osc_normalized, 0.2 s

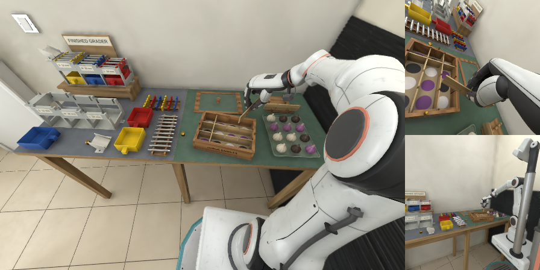R 614 24 147, 14 6 -99, 53 84 13, 0, tips 21 57 176, 34 76 178, 10 76 178, -15 61 80, -31 59 72. Base. Camera 17 168 614, 63 10 -77, 16 -99 0

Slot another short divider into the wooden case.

[-0.262, 0.242, 0.001, -0.015, -0.010, 0.275, 1.00, 0.000, 0.000, 0.000, 0.000, 0.000, 0.000, 0.000, 0.000, 0.000, 0.000, 0.000, 0.000, 0.000, 0.000, 0.000, 0.000, 0.000, 0.000]
